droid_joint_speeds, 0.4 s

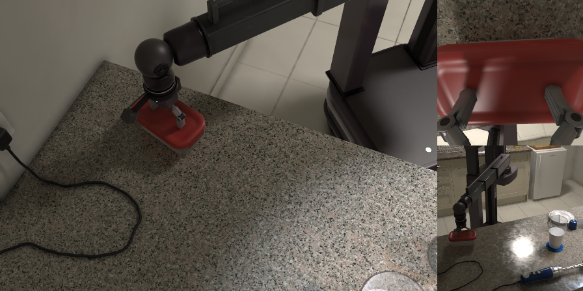R joints 82 236 225 0 -90 -22, 175 -931 63, 1 0 -100, -87 -49 0, 70. Torso joints 636. Camera 821 -1005 983, -50 14 -86, 35 93 -5

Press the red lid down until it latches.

[0.00, -0.001, -0.001, -0.02, 0.03, 0.00, 0.00, -0.001]
